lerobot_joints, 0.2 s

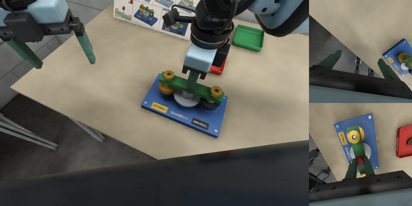R joints 135 38 -92 120 -78 91 24, 421 -137 123, 0 -1 -100, 85 -53 1, 21. L joints 139 39 -89 108 -73 98 -110, 468 164 185, 0 0 -100, 0 -100 0, 110. Torso joints 346. Camera 200 -9 409, 50 -6 -86, -13 -99 0
{"right_j1.pos": 134.8, "right_j2.pos": 38.2, "right_j3.pos": -91.6, "right_j4.pos": 119.7, "right_j5.pos": -77.6, "right_j6.pos": 91.3, "right_j7.pos": 23.8, "right_grip.pos": 19, "left_j1.pos": 139.5, "left_j2.pos": 39.3, "left_j3.pos": -88.9, "left_j4.pos": 107.8, "left_j5.pos": -72.6, "left_j6.pos": 97.6, "left_j7.pos": -110.1, "left_grip.pos": 100, "t1.pos": 345.6}

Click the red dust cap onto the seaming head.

{"right_j1.pos": 134.0, "right_j2.pos": 38.1, "right_j3.pos": -92.0, "right_j4.pos": 119.8, "right_j5.pos": -78.5, "right_j6.pos": 90.7, "right_j7.pos": 23.8, "right_grip.pos": 9, "left_j1.pos": 139.5, "left_j2.pos": 39.3, "left_j3.pos": -88.9, "left_j4.pos": 107.8, "left_j5.pos": -72.6, "left_j6.pos": 97.6, "left_j7.pos": -110.2, "left_grip.pos": 100, "t1.pos": 345.5}
